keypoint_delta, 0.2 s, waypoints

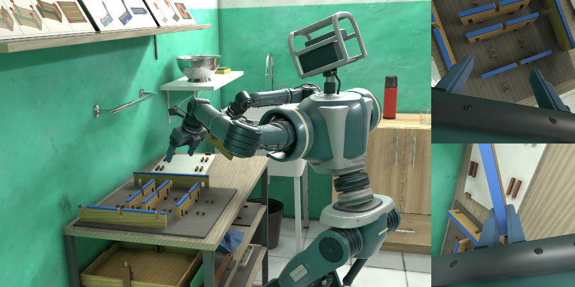R -19 510 2024, -60 78 20, 77 48 41, 12. L -135 453 1560, -36 84 41, 74 -2 68, 84. Base. Camera 681, -1 26 97, 100 3 0

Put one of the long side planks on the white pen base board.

R494498503534518529519503516 L496501495498499500497497500 B500500500
